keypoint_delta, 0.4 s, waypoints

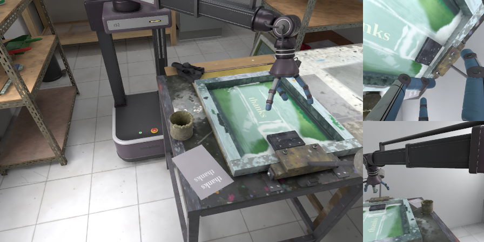R 345 533 675, 7 93 -37, 18 -37 -91, 113, tips 0 18 126, 76 44 144, -76 44 144. Camera 678, -1 68 74, 100 2 0

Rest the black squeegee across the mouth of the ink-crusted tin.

R500607501499502502501497495i499500500m501500500
